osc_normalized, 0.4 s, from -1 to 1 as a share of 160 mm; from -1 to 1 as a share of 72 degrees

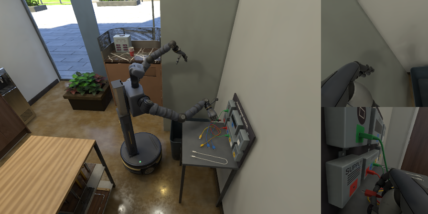R 658 -520 76, 30 -54 -79, -50 -79 35, 2, tips 18 34 107, 18 56 109, 6 45 63, -10 43 56, -22 42 51. L 605 84 449, 0 0 -100, -100 0 0, 96, tips 15 12 123, 21 -106 124, 4 -106 125, -13 -107 122, -28 -104 102. Base. Camera -274 -1276 1142, 32 71 -63, 90 -43 -3

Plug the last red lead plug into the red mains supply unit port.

[0.015, -0.010, 0.003, -0.003, -0.002, -0.004, 1.00, 0.000, 0.000, 0.000, 0.000, 0.000, 0.000, 0.000, 0.000, 0.000, 0.000, 0.000, 0.000, 0.000, 0.000, 0.000, 0.000, 0.000, 0.000, 0.000, 0.000, 0.000, -1.00, 0.000, 0.000, 0.000, 0.000, 0.000, 0.000, 0.000, 0.000, 0.000, 0.000, 0.000, 0.000, 0.000, 0.000, 0.000, 0.000, 0.000, 0.000]
